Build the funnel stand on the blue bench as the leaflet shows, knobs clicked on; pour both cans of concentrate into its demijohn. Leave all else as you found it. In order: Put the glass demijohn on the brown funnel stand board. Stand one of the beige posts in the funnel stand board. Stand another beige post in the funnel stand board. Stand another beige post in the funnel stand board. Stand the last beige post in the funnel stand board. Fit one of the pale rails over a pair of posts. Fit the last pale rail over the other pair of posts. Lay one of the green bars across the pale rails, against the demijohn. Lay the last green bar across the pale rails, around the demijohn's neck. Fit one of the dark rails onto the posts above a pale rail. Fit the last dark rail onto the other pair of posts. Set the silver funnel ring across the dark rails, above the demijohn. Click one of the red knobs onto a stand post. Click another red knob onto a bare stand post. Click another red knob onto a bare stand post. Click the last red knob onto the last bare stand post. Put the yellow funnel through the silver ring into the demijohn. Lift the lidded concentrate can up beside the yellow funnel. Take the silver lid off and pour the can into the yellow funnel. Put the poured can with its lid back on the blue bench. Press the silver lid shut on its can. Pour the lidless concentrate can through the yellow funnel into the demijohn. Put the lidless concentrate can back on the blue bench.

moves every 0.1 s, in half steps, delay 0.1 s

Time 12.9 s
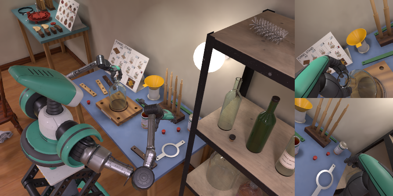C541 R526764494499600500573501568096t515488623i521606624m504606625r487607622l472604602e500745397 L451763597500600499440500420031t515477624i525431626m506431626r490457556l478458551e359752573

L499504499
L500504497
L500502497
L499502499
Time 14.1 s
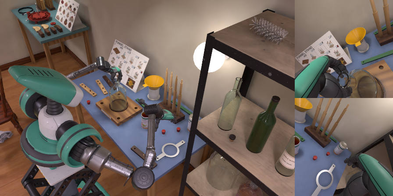C541 R526764494499600500573501568096t515488623i521606624m504606625r487607622l472604602e500745397 L451765597500600500440500420031t515478624i524431626m506431625r490457556l478458551e358753572

L499498499t501483496i498509498m500508497
Lt500498500i500501500m500501500
L499496499t500501500i500499500m500499500
Lt500501500i500499500m500498500
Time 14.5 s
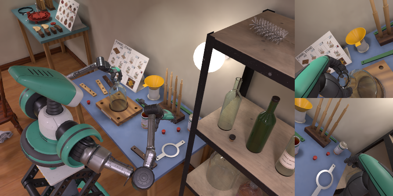C541 R526764494499600500573501568096t515488623i521606624m504606625r487607622l472604602e500745397 L451765597500600500440500420035t516480625i524430626m506430626r490457556l478458551e358753572

Lt500501500i500498500m500498500
Lt500502500i500498500m500498500
Lt500506499i500493499m500493499r500501502l500501501
Lt500509499i500489499m500489499r500500504l500500503
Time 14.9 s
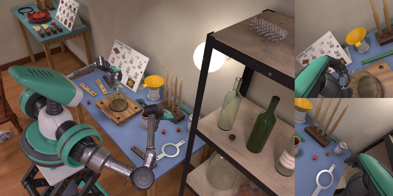C541 R526764494499600500573501568096t515488623i521606624m504606625r487607622l472604602e500745397 L451765597500600500440500420041t516482625i524426626m506426626r490457556l478459551e358753572

Lr500501504l500501503
Lt500503500i499496500m501495500r500502506l501503504
Lr500502505l501502505
L500500500r500501504
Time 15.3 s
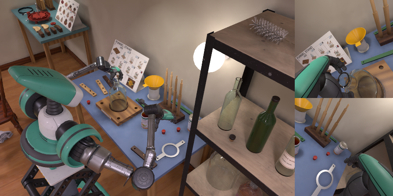C541 R526764494499600500573501568096t515488623i521606624m504606625r487607622l472604602e500745397 L451765597500600500440500420056t515489624i523418625m506417625r490460564l478461558e358753572

hold
Lr500500502l500500501
L500500500
hold
